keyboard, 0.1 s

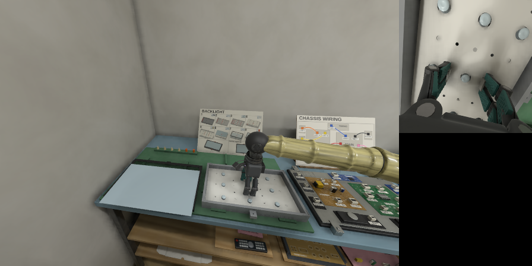R 225 502 439, 1 100 -1, 14 1 99, 73. Base. Head -8 27. Camera 543, 0 46 89, 100 0 0

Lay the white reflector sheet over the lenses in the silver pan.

> z11
